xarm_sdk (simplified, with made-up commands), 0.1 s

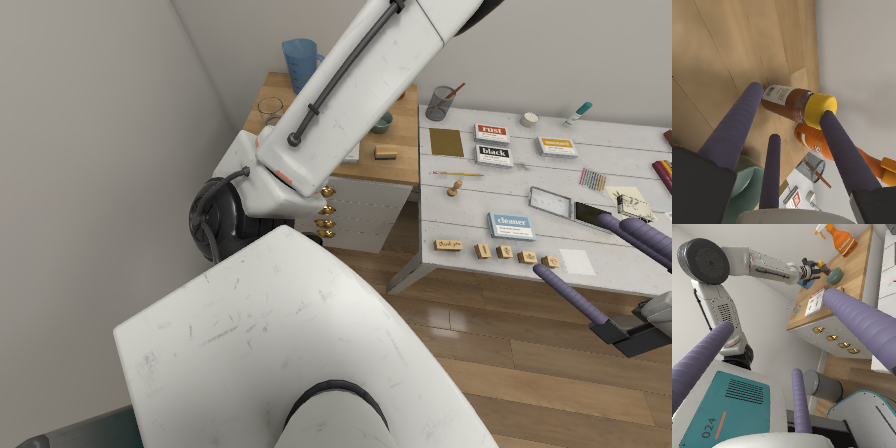R 428 -62 290, 4 100 -7, 98 -5 -18, 116. L 610 615 63, 50 50 -71, 50 50 70, 70. Camera 92 50 568, 26 36 -90, 80 -60 0
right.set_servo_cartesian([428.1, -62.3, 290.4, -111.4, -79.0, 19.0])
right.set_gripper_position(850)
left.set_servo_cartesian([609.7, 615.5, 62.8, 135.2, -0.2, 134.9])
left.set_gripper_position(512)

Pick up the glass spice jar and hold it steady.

right.set_servo_cartesian([428.0, -62.1, 290.2, -111.5, -79.1, 19.1])
left.set_servo_cartesian([618.6, 625.6, 46.0, 135.0, -0.1, 134.9])
left.set_gripper_position(455)
